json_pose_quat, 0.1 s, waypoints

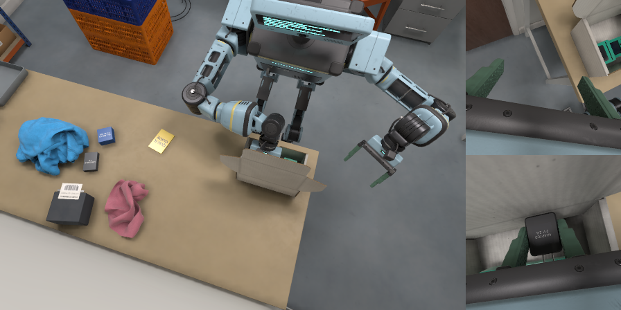R 573 -6 837, 56 -1 -83, -1 -100 1, 41. L 502 326 950, 46 -32 -83, -57 -82 0, 110. Base. Camera 958 1 1848, -38 -11 -92, -30 95 1
{"right": {"position": [0.573, -0.006, 0.837], "rotation": [0.005, 0.955, -0.006, 0.295], "gripper": 0.041}, "left": {"position": [0.502, 0.326, 0.950], "rotation": [0.088, 0.913, -0.284, 0.280], "gripper": 0.110}, "base": [0.000, 0.000, 0.000]}

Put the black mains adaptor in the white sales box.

{"right": {"position": [0.573, -0.006, 0.797], "rotation": [-0.002, 0.955, 0.005, 0.296], "gripper": 0.031}, "left": {"position": [0.503, 0.325, 0.950], "rotation": [0.088, 0.913, -0.284, 0.281]}, "base": [0.000, 0.001, -0.001]}
